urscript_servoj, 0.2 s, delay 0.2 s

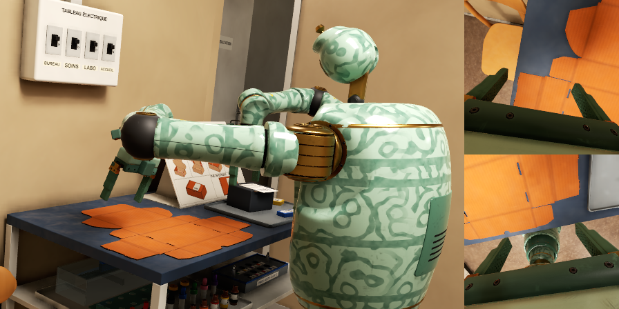R joints 116 30 -99 116 -107 101 -127, 399 -90 1043, 0 0 -100, 0 -100 0, 110. L joints 97 38 -88 97 108 -111 92, 563 217 995, 26 16 -95, -1 -99 -17, 110. Torso joints 313. Base. Camera -373 1201 1317, 53 -84 -14, -83 -55 12
servoj([2.0262, 0.5248, -1.7254, 2.0297, -1.8642, 1.7562, -2.2146]) # right
rq_move(0) # right
servoj([1.6922, 0.6718, -1.5410, 1.6890, 1.8805, -1.9420, 1.6127]) # left
rq_move(0) # left
set_torso([0.313])
set_base([0.000, 0.000, 0.0000])

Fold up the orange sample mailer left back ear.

servoj([2.0271, 0.5252, -1.7246, 2.0302, -1.8637, 1.7567, -2.2146]) # right
servoj([1.7019, 0.6656, -1.5464, 1.6770, 1.9270, -1.9740, 1.6535]) # left
